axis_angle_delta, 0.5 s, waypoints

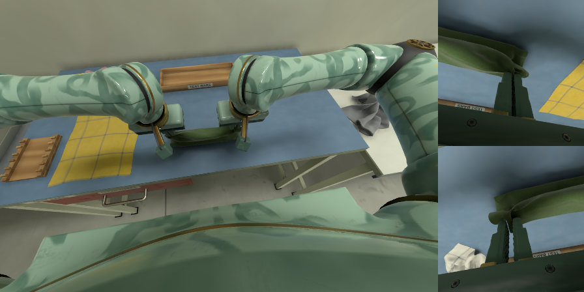R 379 -97 1009, 31 1 -95, -1 100 0, 8. L 384 96 1008, 31 0 -95, 0 100 0, 2. Base. Camera 126 -10 1366, 47 -7 -88, -15 -99 0

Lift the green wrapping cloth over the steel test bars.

right position: -4.9 -0.1 -4.4; rotation: 0.62 0.76 -0.21 0.2; gripper: 0.8
left position: -4.9 -0.1 -4.5; rotation: 0.00 0.98 -0.18 0.4; gripper: 0.0
base: 0.0 0.0 0.0
